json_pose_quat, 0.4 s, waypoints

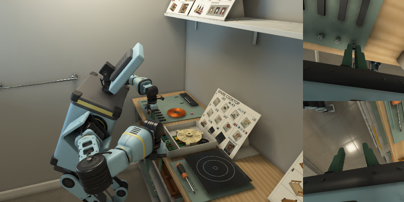R 351 -306 152, 0 1 -100, 100 4 0, 44. L 327 351 50, 1 0 -100, 31 -95 0, 8. Base. Camera 395 -1115 855, -5 91 -42, 100 3 -4
{"right": {"position": [0.351, -0.306, 0.152], "rotation": [0.006, -0.692, -0.721, -0.003], "gripper": 0.044}, "left": {"position": [0.327, 0.351, 0.050], "rotation": [0.000, 0.987, 0.159, 0.003], "gripper": 0.008}, "base": [0.000, 0.000, 0.000]}

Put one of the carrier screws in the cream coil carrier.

{"left": {"position": [0.355, 0.310, 0.101], "rotation": [0.000, 0.987, 0.159, 0.002], "gripper": 0.000}}
